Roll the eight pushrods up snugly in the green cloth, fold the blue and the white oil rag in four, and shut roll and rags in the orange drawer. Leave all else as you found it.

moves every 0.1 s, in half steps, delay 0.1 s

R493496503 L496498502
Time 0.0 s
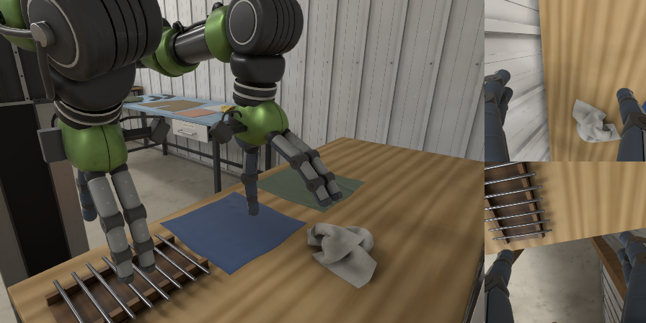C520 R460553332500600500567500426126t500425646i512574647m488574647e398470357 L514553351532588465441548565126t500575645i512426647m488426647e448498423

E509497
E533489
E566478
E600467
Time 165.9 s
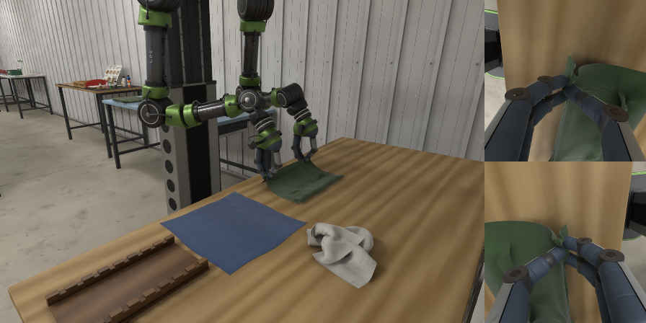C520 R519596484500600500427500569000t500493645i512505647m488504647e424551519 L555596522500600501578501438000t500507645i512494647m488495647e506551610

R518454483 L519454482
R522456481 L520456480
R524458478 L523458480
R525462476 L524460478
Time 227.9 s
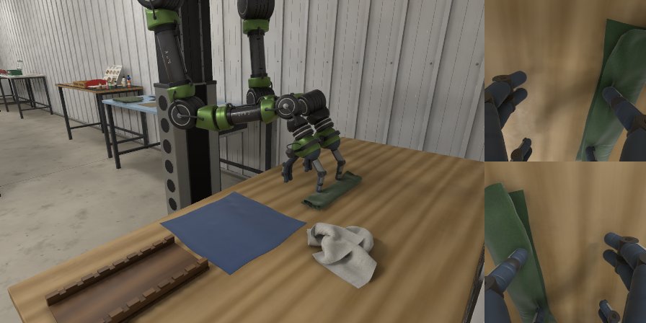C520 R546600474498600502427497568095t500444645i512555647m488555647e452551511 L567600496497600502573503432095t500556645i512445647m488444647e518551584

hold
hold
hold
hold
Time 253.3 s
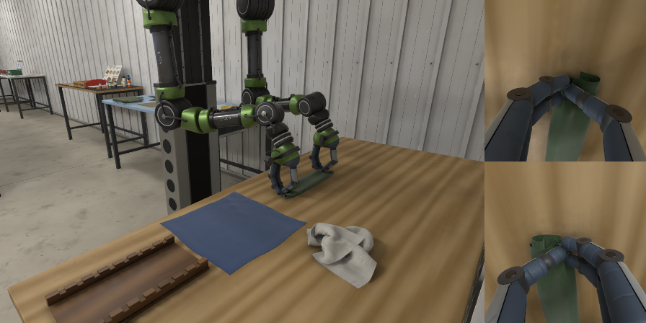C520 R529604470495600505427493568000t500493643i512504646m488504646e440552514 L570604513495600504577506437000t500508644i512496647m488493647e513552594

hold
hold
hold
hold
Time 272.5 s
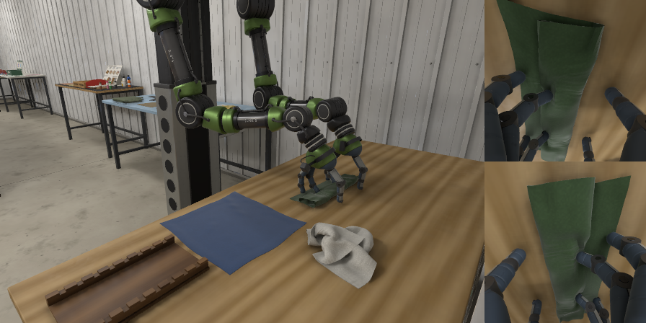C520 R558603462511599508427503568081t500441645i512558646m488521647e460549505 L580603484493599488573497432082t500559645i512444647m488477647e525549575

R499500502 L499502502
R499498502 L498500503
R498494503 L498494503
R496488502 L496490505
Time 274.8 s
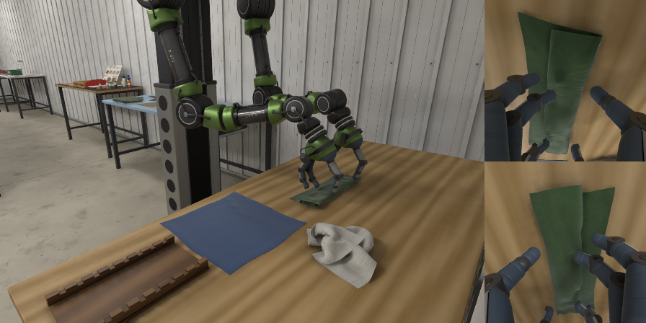C520 R556597460508600505427502568049t500461646i512538647m488518647e460549505 L582597486496600492575498433049t500538645i512464647m488482647e525549576

R493488480494500511500t500512500i500487500 L514488511511494496500t500488500i500513500
R493490480494502508500t500512500i500487500 L516490512509494494500t500488500i500512500
R492492481495502506500t500502499i500498499m500498499 L517492510508496496500t500498499i500502499m500502499
R492496481496500505500t500506498i500495498m500494498 L519496512505498496500t500494498i500505498m500506498
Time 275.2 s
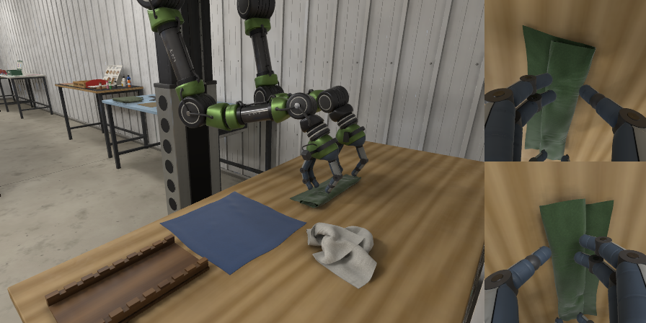C520 R555595457502600502427500568028t500475646i512524647m488518647e462548504 L584595488498600497577499436028t500525645i512478647m488482647e526549574

R489498482t500501500i500498500m500499500 L519498512t500499500i500502500m500501500
R486502482t500507499i500493499m500497499 L519502512t500493499i500507499m500504499
R486504482t500511497i500490498m500494498 L519504512t500489497i500509498m500506498
R485504484t500501501i500499501m500503501 L520504510t500499501i500500501m500497501
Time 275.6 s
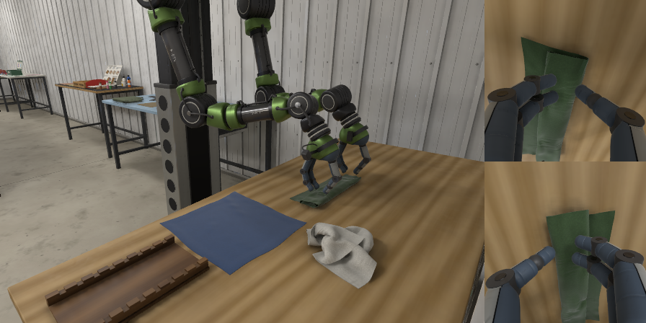C520 R553595453500600500427500568021t500479645i512519646m488515646e463548503 L588595489500600500577500437020t500520645i512482646m488485646e527548573

R488504483i500502501 L520504510i500497501
R486504485t500495502 L520504510
R490502487 L516502509
R492502491 L510502507m500499500
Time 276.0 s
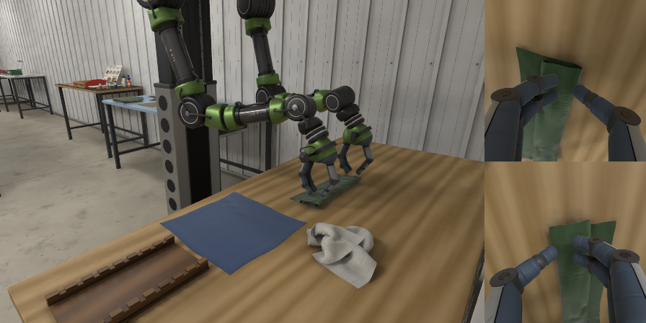C520 R551596451500600500427500568019t500481645i512517647m488517646e462548502 L591596491500600500577500437019t500519645i512483646m488483647e528548573

hold
hold
hold
L499498502
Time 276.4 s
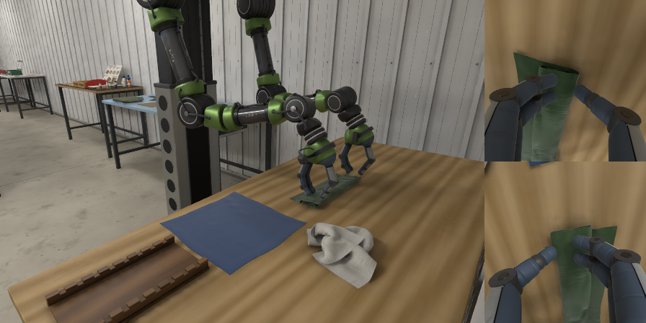C520 R551596449500600500427500568020t500481645i512518647m488518647e462548502 L592596492500600500577500437020t500519646i512482647m488482647e529548573

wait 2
R499500502 L500500500
R500504500 L500504500
R501510498 L501510498502500501500
R501516498502500501500 L502516497
R501518498 L504520495
R501520498 L504520495502500501500
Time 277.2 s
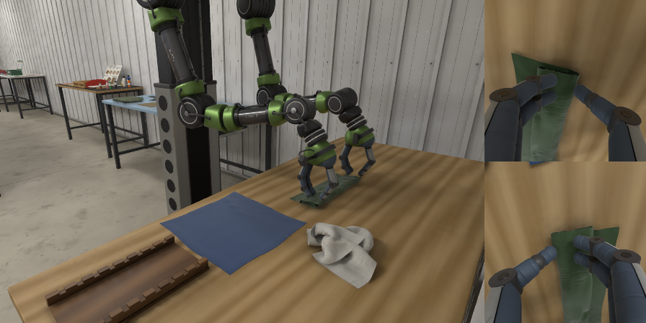C520 R551598449499600500427499568020t500481645i512518647m488518647e462548502 L593598491500600500577500437020t500519646i512482647m488482647e529548573

R501518498 L502518497
R500516500 L501516498
R500514500 L499516502
R499514502 L499514502
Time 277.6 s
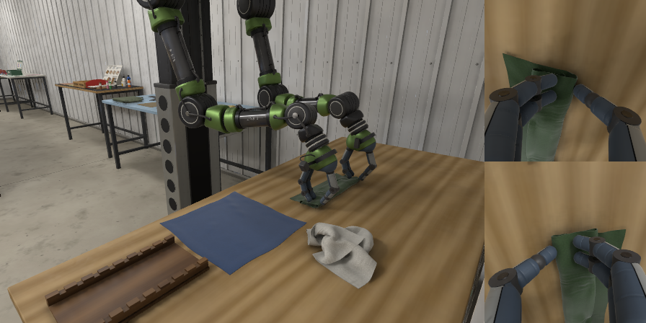C520 R551601449499600501427499568020t500481645i512518647m488518647e463547501 L594601490499600501577501437020t500519646i512482647m488482647e530547572

R499514502 L499512502
R499512502 L499512502
R499510502 L497510500
R499508502 L497508500
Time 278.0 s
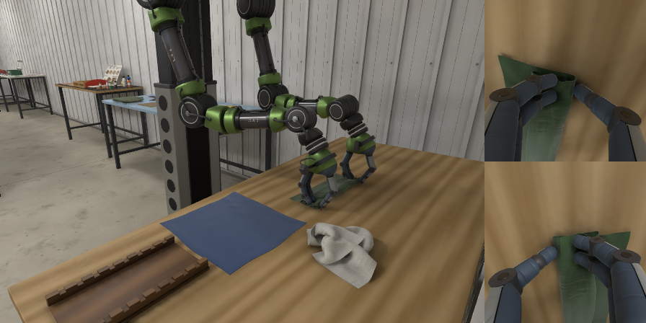C520 R551603449499600501427499568020t500481645i512518647m488518647e463547501 L594603491499600501577501437020t500519646i512482647m488482647e530547571

hold
hold
Lm500498501
hold
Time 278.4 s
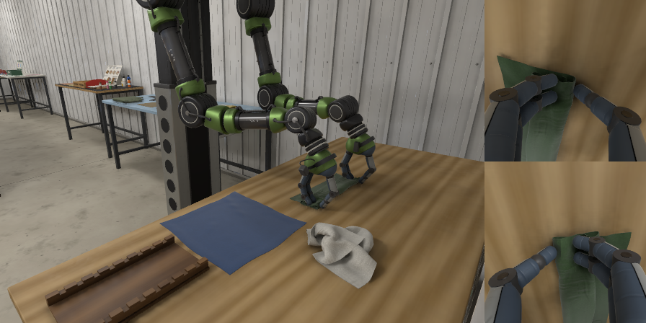C520 R551604449499600501427499568020t500481645i512518646m488517646e463547501 L594604491499600501577501436020t500519646i512482646m488483646e530547571

Rm500502500 Lm500498501
Rm500502501
hold
hold
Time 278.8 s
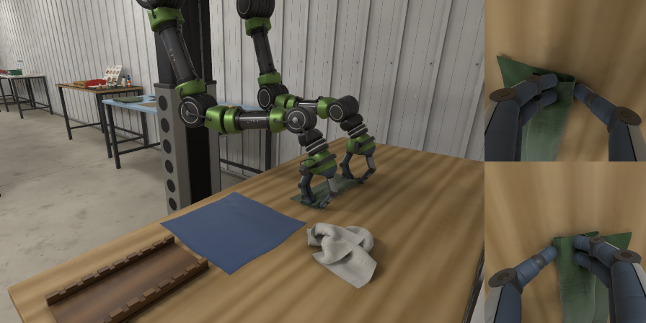C520 R551604449499600501427499568020t500481645i512518646m488518646e463547501 L594604491499600501577501436020t500519646i512482646m488483646e530547571

R500504500t500504500i500496500m500496500 L500504500t500495500i500504500m500503501
R501504498
R501504498502500501500t500504500m500496500 L501504498t500495500i500504500m500504500
R502504497t500504500i500496500m500496500 L502504497t500495500i500504500m500505500
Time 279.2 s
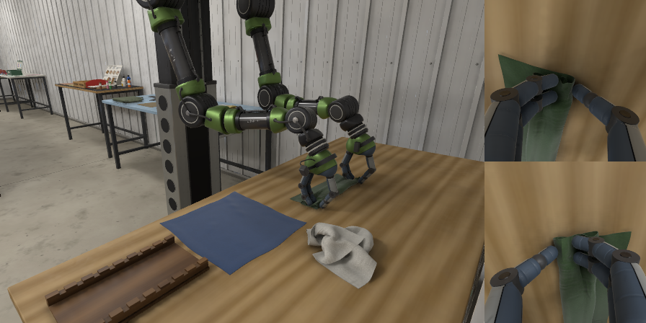C520 R551604449499600501427499568016t500483645i512516646m488516646e463547501 L594604490499600501577501437015t500516646i512484646m488484646e530547571

R504504495t500504500m500496500 L504504495502500501500t500495500i500504500m500505500
R504504495t500504500i500496500m500496500 L504504495t500495500i500504500
R504504495t500505500m500495500 L505504496t500494500i500504500m500505500
R502504497t500505500i500497501 Lt500495500i500504500m500505500
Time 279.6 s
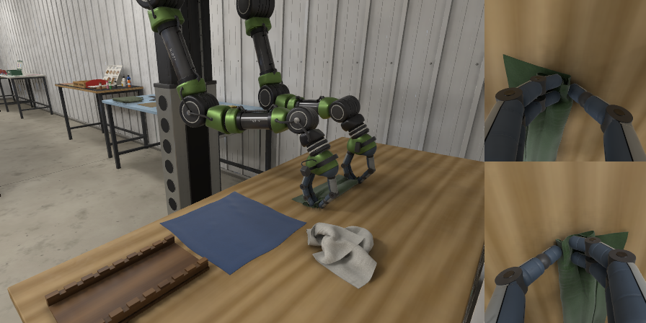C520 R552604448498600502427498568009t500487645i512512646m488514646e464547500 L594604490498600501577502436006t500511646i512488646m488487646e531547570

R502504497500500503500t500505500i500497501m500495500 L504504498502498501500t500494500i500504500
R502504497t500505500i500496501m500495500 L502504497t500494500i500505500m500501500
Rt500506500i500495500m500494500 Lt500494499i500505500
Rt500506499i500499499m500496499 L501506498i500506500
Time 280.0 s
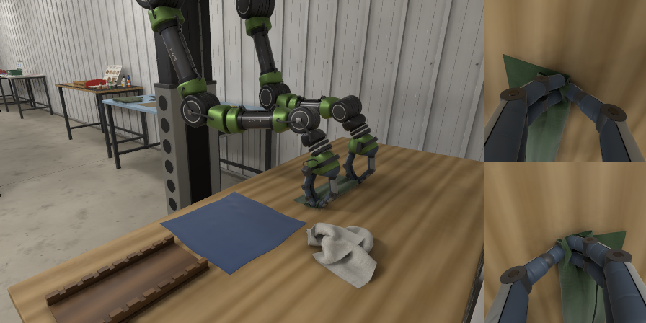C520 R553604448498600502427497568003t500491646i512511647m488512647e466546500 L595604489498600502578503437000t500506646i512491647m488489647e532546569

Rt500507497i500495498m500494498 Li500502499
Rt500516491i500486494m500485493 Lt500488494i500509496m500509497
Rt500524485i500479491m500478490 Lt500479488i500517492m500517493
Rt500526484i500478490m500477489 Lt500473482i500522488m500522489
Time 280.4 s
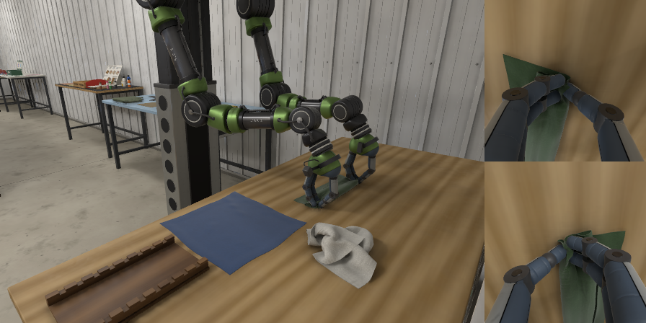C520 R553604447497600502427496568000t500494646i512509647m488510647e466546499 L595604489497600502578503437000t500504646i512491647m488488647e532546569

Ri500479490 Li500522489m500521490
Rt500524485
Lt500476484
hold
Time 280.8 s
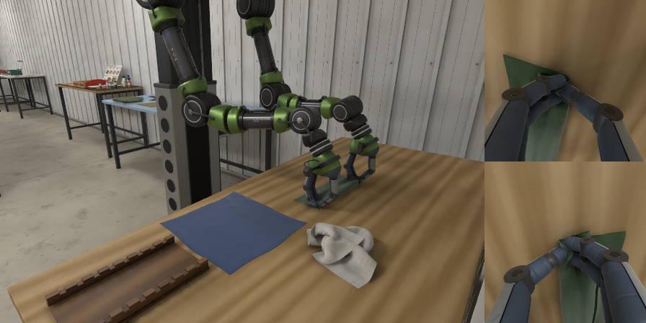C520 R553604447497600502427497568000t500495645i512507646m488509646e466546500 L595604489497600502578503437000t500502645i512492647m488490646e532546569

hold
R497502500 L498502503
hold
R496498502498500499500 L496498505498500499500
R495494504 L495494506
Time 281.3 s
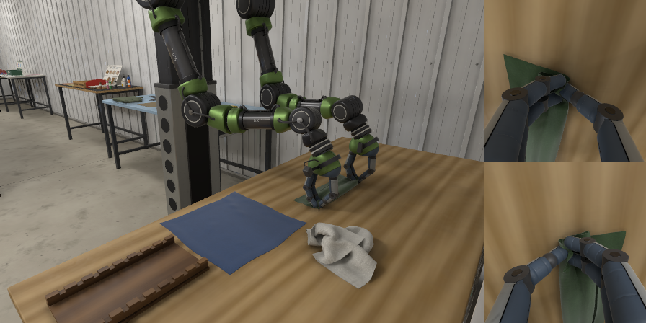C520 R553604447497600502427497568000t500495645i512507646m488509646e466546500 L595604489497600502578503437000t500502645i512492647m488490646e532546569

R492490507 L494490508
R492486507498500499500 L494486508498500496500
R491486508497500498500 L492484507
R492484507 L492484507
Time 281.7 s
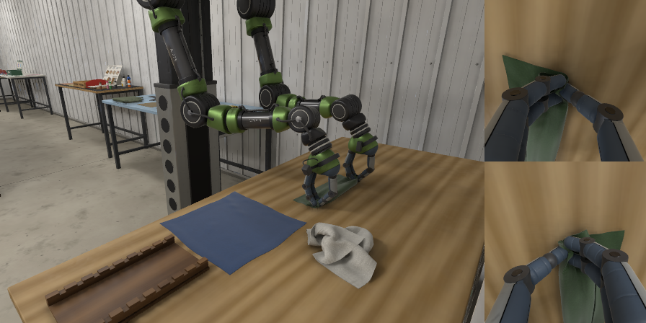C520 R552603448498600502427497568000t500495645i512507646m488508646e464547500 L595603490498600501578502437000t500502645i512492647m488491646e531547570

R492484507498500496500 L492484507497500498500
R492484507498500496500 L494486508
R490486507498500496500 L493486510497500498500
R488486509495500496500 L490486510498500496500
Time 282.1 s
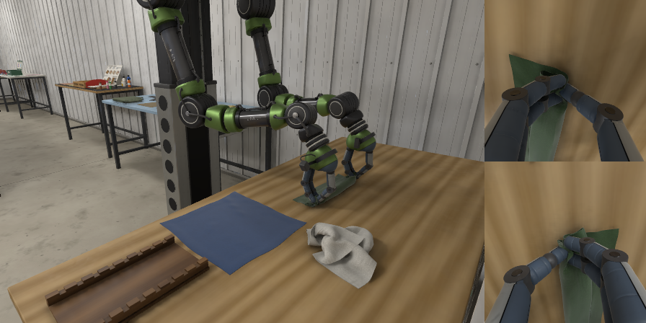C520 R551600449500600500427500568000t500495645i512507646m488508646e462548502 L594600491500600500578500437000t500502645i512492647m488491646e529548572

R488486509495500496500 L490486510496500495500
R489486512495500496500 L487486510496500495500
R489486512496500495500 L489486512496500495500
R489486512496500495500 L489486512496500495500
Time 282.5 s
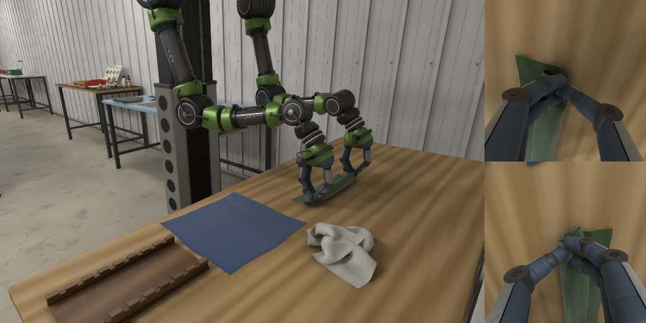C520 R550598450502600498427503568000t500495645i512507646m488508646e460549503 L592598492502600498578497437000t500502645i512492647m488491646e527549575

R487486510496500495500 L489486512496500495500
R487488510495500496500 L486488512496500495500
R486490512495500496500 L486490512496500495500
R488490513496500495500 L486490512496500495500
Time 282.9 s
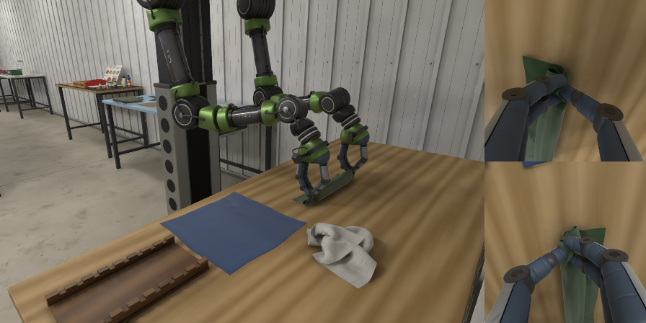C520 R548596452504600496427506568000t500495645i512507646m488508646e456550505 L591596494505600496578494437000t500502645i512492647m488491646e525550578

R485492514496500495500 L485492514496500495500
R485492514496500495500 L485492514495500496500
R485494514495500496500 L485494514495500496500
R485494514495500496500 L485494514495500496500
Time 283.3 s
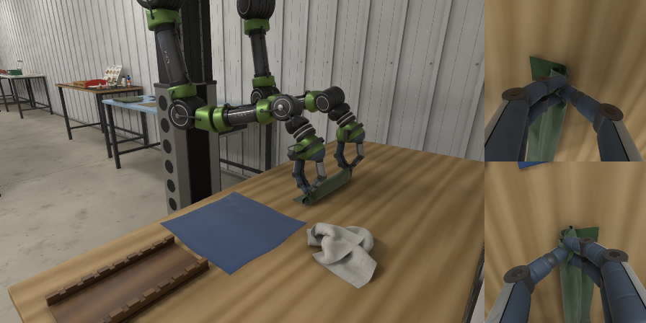C520 R546595453507600494427509568000t500495645i512507646m488508646e453550508 L589595495508600494577491437000t500502645i512492647m488491646e522550581

R486494512 L486494512496500495500
R486494512498500496500 L488494513
R487496510498500496500 L489494512498500496500
R491496508
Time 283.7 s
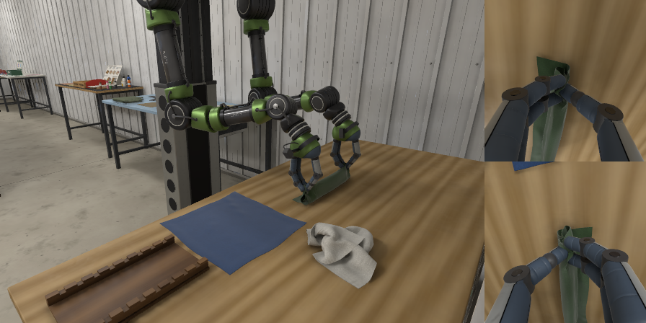C520 R544594455509599492427512568000t500495645i512507646m488508646e449551509 L587595497510599492577488438000t500502645i512492647m488491646e520551584

L494498505
hold
hold
L499498502
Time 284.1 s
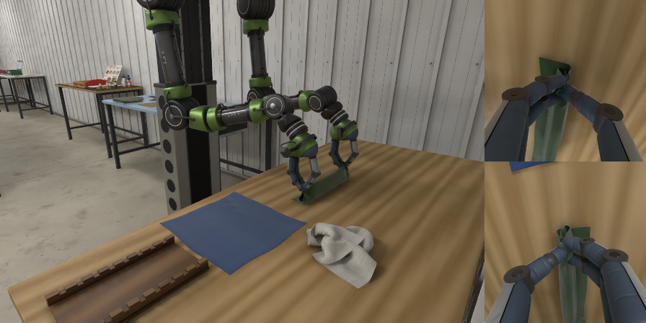C520 R544594456510599491428513568000t500495645i512507646m488508646e448551510 L586594498511599492577486438000t500502645i512492647m488491646e519551586

hold
hold
hold
R496498502498500499500 L498498503498500499500
R495500504 L496500505
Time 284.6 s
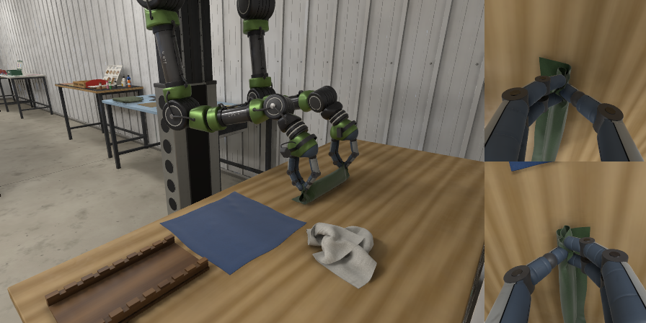C520 R544594456510599491428513568000t500495645i512507646m488508646e448551510 L586594498511599492577486438000t500502645i512492647m488491646e519551586

R492500507497500498500 L492500507497500498500
R490502510497500498500 L490502510498500496500
R486502512496500495500 L486502512496500495500
R486504512496500495500 L486504512496500495500
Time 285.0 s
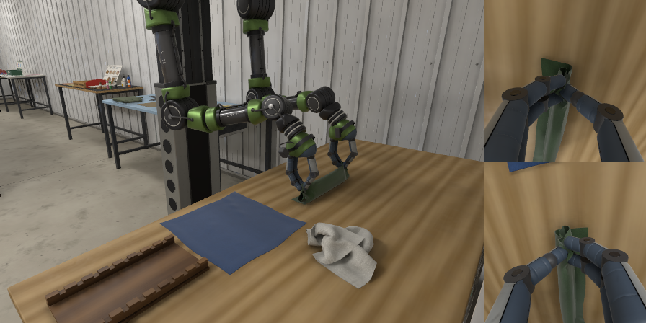C520 R543595457511599489428515567000t500495645i512507646m488508646e446552511 L585595499512599490577484438000t500502645i512492647m488491646e518552587

R486504512496500495500 L486504512496500495500
R486504512495500496500 L486504512496500495500
R486506512495500496500 L488506513496500495500
R486508512495500496500 L488508513
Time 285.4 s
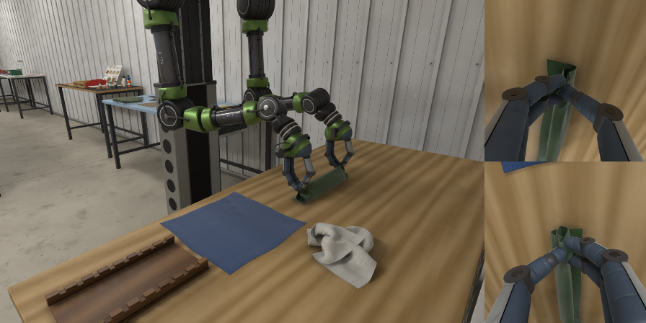C520 R541595459514598487428519567000t500495645i512507646m488508646e442552513 L583595501515598488576481438000t500502645i512492647m488491646e516552591

R489508512 L489508512497500498500
R489508512498500496500 L489510512497500498500
R490510510 L490510510
R488510509 L490510510
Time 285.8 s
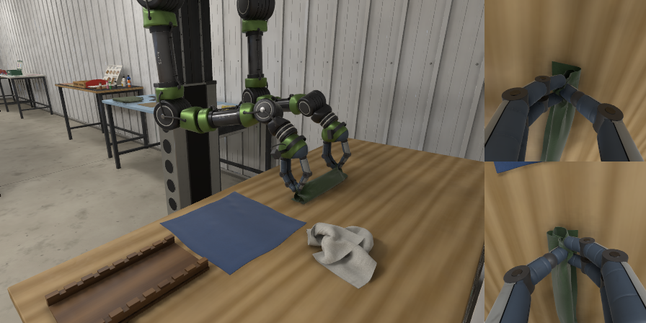C520 R539597460515598485429521567000t500495645i512507646m488508646e439552514 L581597502517598487576479438000t500502645i512492647m488491646e514552594

R491510508498500499500 L491510508498500499500
R491512508 L491512508
R492512507 L492512507
R494514505 L494512505
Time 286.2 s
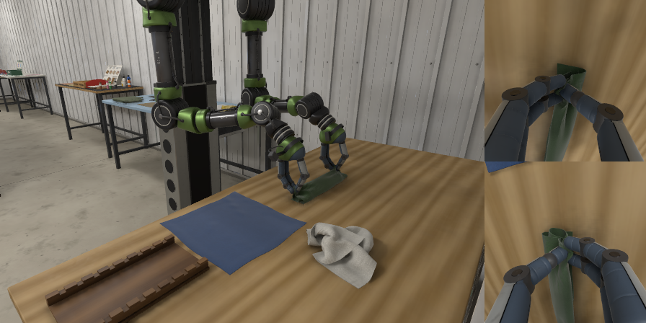C520 R538599462516598485429522567000t500495645i512507646m488508646e437552515 L580599503517598486576478439000t500502645i512492647m488491646e512552596

R495512504 L495512504
R496512502 L496512502
R496508502 L498510503
R498506503 L498506503
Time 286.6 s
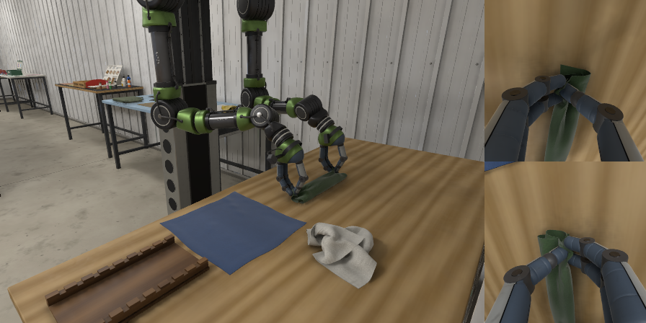C520 R537601462516598485429522567000t500495645i512507646m488508646e436552516 L580601504517597486576478439000t500502645i512492647m488491646e512552597

hold
R499502502
L499500502
hold
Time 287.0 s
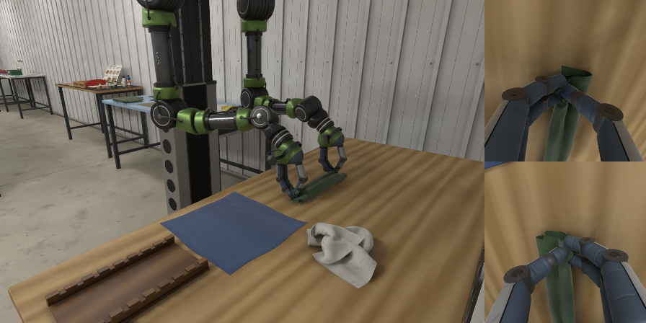C520 R537602462516598485429522567000t500495645i512507646m488508646e436552516 L580602504517597486576478439000t500502645i512492647m488491646e512552597

hold
hold
hold
R499496502 L499498502
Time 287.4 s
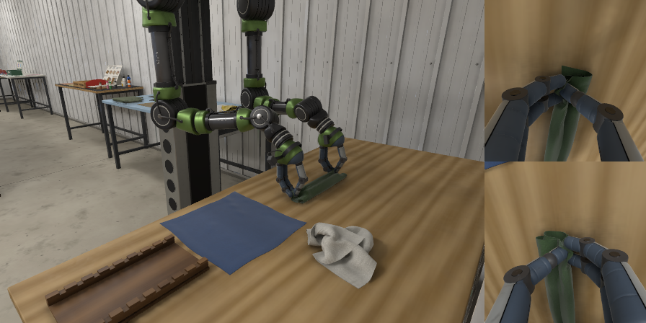C520 R537602462516598485429522567000t500495645i512507646m488508646e436552516 L580602504517597486576478439000t500502645i512492647m488491646e512552597

R498494503502500501500t500517489i500486493m500485493 L498496503502500501500t500483489i500515492m500514493
R496492502t500501497i500500498m500499498 L498494503503500502500t500501497i500502497m500502498
R496492502503500502500t500486500i500511500m500511500 L496492502t500517500i500490499m500491500
R496492502503500502500t500483501i500515501m500514500 L496492502503500502500t500521501i500486500m500488501
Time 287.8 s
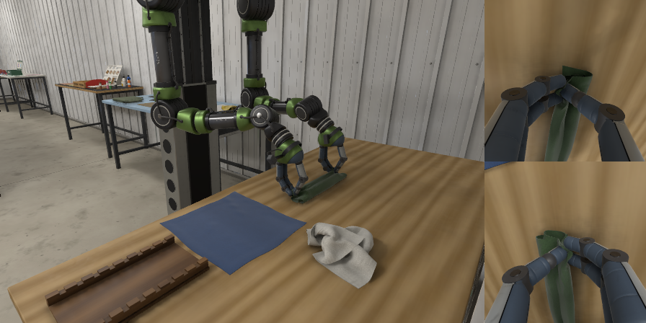C520 R537601462515598486429521567000t500494644i512507645m488508646e436552516 L579601504516598487576479438000t500503644i512492646m488491645e512552597

R498492503502500504500t500481502i500515502m500515501 L496492502502500504500t500521502i500485502m500487502
R496492505502500504500t500491501i500508501m500507501 L498492503502500504500t500510501i500492501m500493501
R498494503502500504500t500498500i500502500 L498492503502500504500t500502500i500498500
R498494503503500502500t500501500m500499500 Li500501500
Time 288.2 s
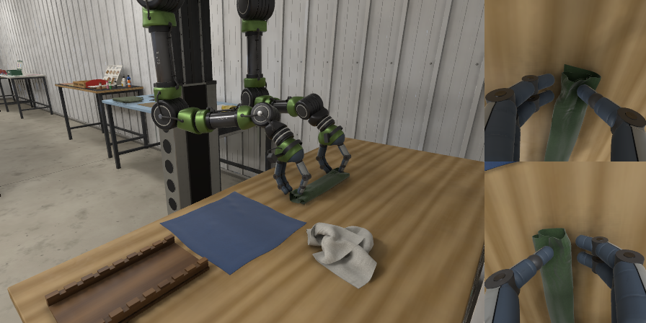C520 R537600463514598487428519567028t500476645i512522647m488522647e437552515 L579600505514598488576481438028t500524645i512478647m488479647e512552596

L498496503502500501500i500501500
Lm500501500
L499498502
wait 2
R497496500500502500500 L499496502
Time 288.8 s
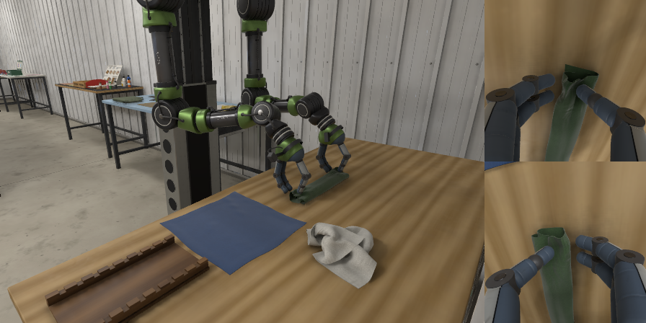C520 R536600463513599488428517567027t500478645i512521647m488521647e437552515 L579600505514598489576482438026t500523645i512479646m488479647e513552596

R497490500502502501500 L497490500502500501500
R496482502502504504500 L496480502502502504500
R496472505505506506500 L495472504505502506500
R494464505507506508500 L491464506507502508500
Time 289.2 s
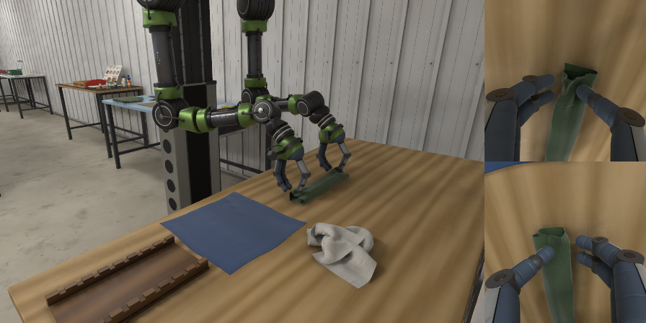C520 R536598463511599489429516568027t500478645i512521647m488521647e438552515 L579598505512599490576484437026t500523645i512479646m488479647e513552595

R491458508507506508500 L488458506508502509500
R486454509508504509500 L480454507508502509500
R480452513510504510500 L471452506509502512500
R476450515510502510500 L461450506509502512500
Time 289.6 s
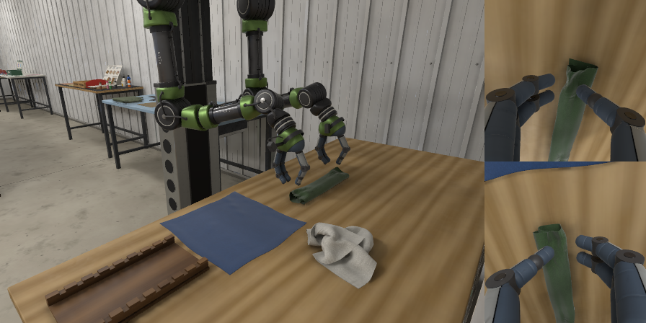C520 R535592464507600493430510571027t500478645i512521647m488521647e440552514 L576592506508600494576490436026t500523645i512479646m488479647e514552593

R472448517510502510500 L455448507509500512500
R474450515510500510500 L452450507509500512500
R476454515510500510500 L455456507510500510500
R480464513508500509500 L465464504507500508500
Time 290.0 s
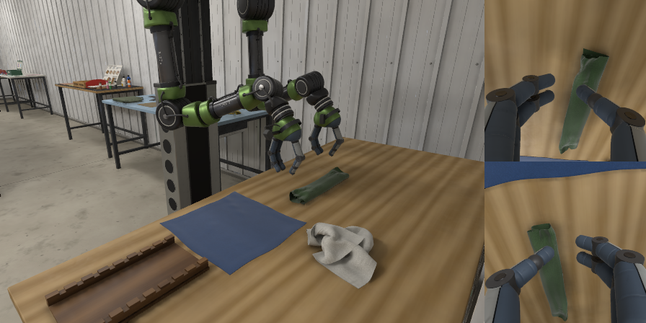C520 R531584466501600498431502572027t500478645i512521647m488521647e441552514 L570584507501600499576498436026t500523645i512479646m488479647e515552592

R486476509 L475474504505500506500
R491486506
R495492504502500501500
R498496503
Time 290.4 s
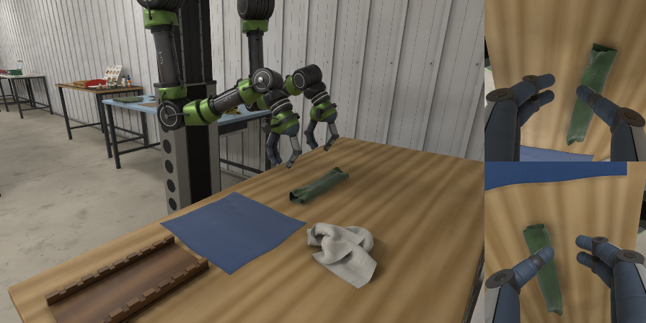C520 R528580468498600501431498572027t500478645i512521647m488521647e443552513 L566580507498600502576502436026t500523645i512479646m488479647e515552590

hold
hold
B500498500
B500490500
B500479500
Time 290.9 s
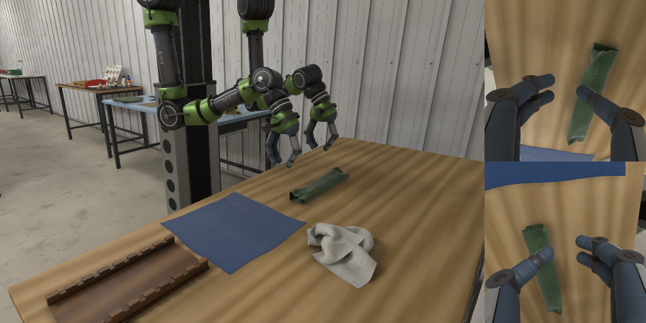C520 R528580468498600502431497572027t500478645i512521647m488521647e443552513 L565580507498600502576503436026t500523645i512479646m488479647e515552590

B500468500
B501459500
B501451500
B501444501
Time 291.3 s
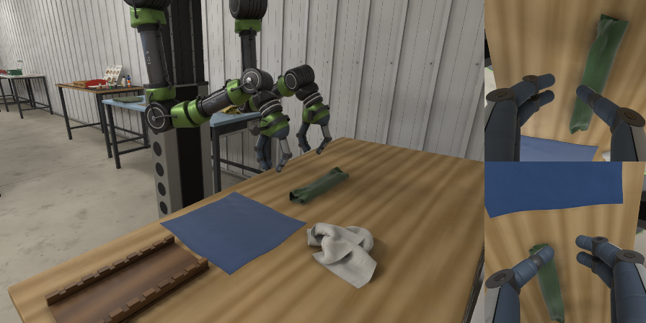C520 R518580457498600502431497572027t500478645i512521647m488521647e434552504 L555580496498600501576503435026t500523645i512479646m488479647e507552581

B501439501
B501436500
B500435500
B500435500
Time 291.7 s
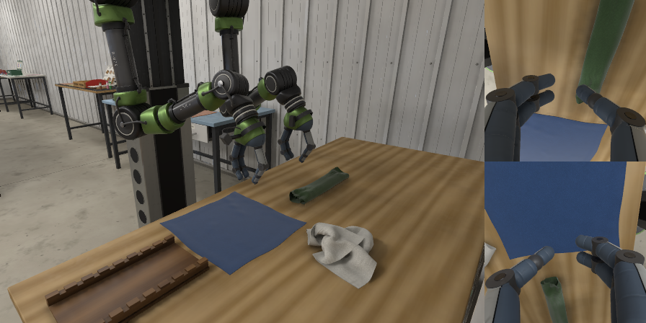C520 R503580440498600502431497572027t500478645i512521647m488521647e417552484 L540580479498600502576503436026t500523645i512479646m488479647e489552562

B501438501
B501442500
B501448500
B501456500
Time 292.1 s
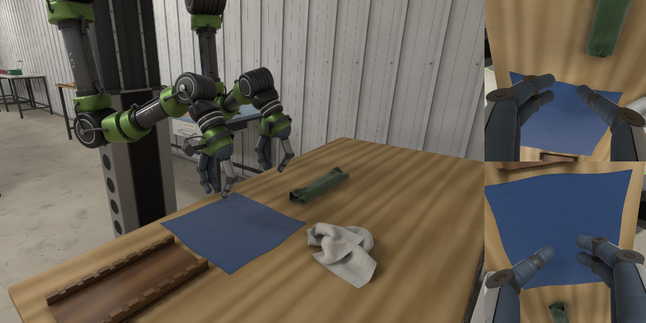C520 R482580417498600502431497572027t500478645i512521647m488521647e399552465 L519580457498600502577503436026t500523645i512479646m488479647e471552542

B501465500
B500475500
B500486500
hold
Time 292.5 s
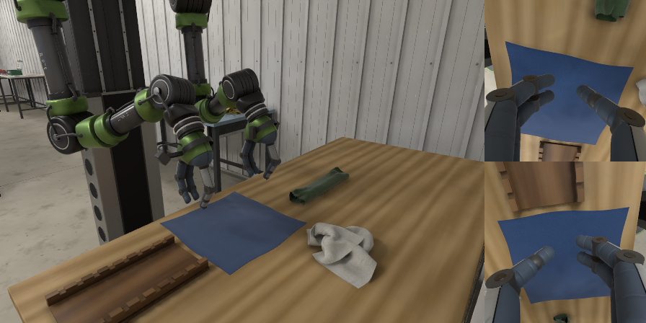C520 R473580407498600502431497572027t500478645i512521647m488521647e388552453 L510580446498600502577503436026t500523645i512479646m488479647e460552530

hold
hold
hold
hold
